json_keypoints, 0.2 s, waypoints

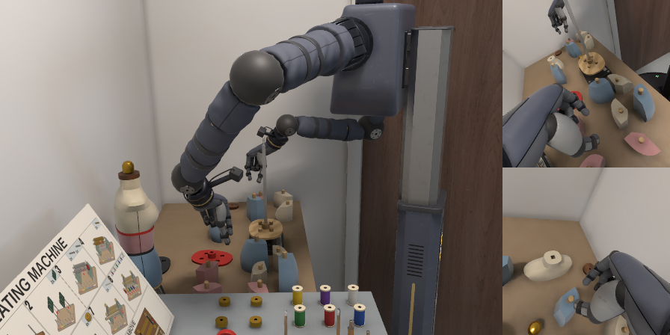R 448 -118 157, 6 20 -98, 95 -32 0, 14, tips 15 26 124, 15 67 125, 6 43 74, -10 40 66, -21 39 59. L 302 359 173, -24 -9 -97, -34 94 0, 20, tips 15 -22 125, 15 -72 125, 6 -43 74, -10 -40 66, -22 -39 60. Base. Camera -230 1330 680, 41 -86 -29, -91 -42 -3
{"right": {"points": [440.6, -141.4, 274.0, 431.8, -112.2, 156.7, 464.2, -123.2, 156.5], "thumb": [15.0, 26.1, 124.3], "index": [15.0, 67.4, 125.5], "middle": [6.3, 43.3, 74.2], "ring": [-9.8, 39.9, 66.5], "little": [-20.9, 39.4, 59.3]}, "left": {"points": [330.7, 369.8, 288.6, 294.8, 378.2, 172.7, 308.3, 340.4, 172.7], "thumb": [14.8, -22.2, 124.7], "index": [15.3, -71.6, 125.5], "middle": [6.2, -43.1, 73.9], "ring": [-9.7, -40.4, 66.1], "little": [-21.5, -38.7, 59.6]}, "base": [0.0, 0.0, 0.000]}

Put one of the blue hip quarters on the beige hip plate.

{"right": {"points": [440.7, -141.5, 273.9, 431.8, -112.2, 156.6, 464.5, -123.3, 156.4], "thumb": [15.2, 25.8, 124.4], "index": [15.2, 67.2, 125.4], "middle": [6.2, 43.5, 73.6], "ring": [-9.9, 40.0, 66.7], "little": [-21.5, 39.3, 59.0]}, "left": {"points": [329.8, 369.7, 288.5, 294.0, 378.0, 172.5, 307.6, 340.3, 172.5], "thumb": [14.8, -21.7, 124.4], "index": [15.2, -71.9, 125.5], "middle": [6.6, -43.1, 74.2], "ring": [-9.8, -40.2, 65.6], "little": [-21.3, -38.6, 59.6]}, "base": [0.1, 0.0, 0.000]}
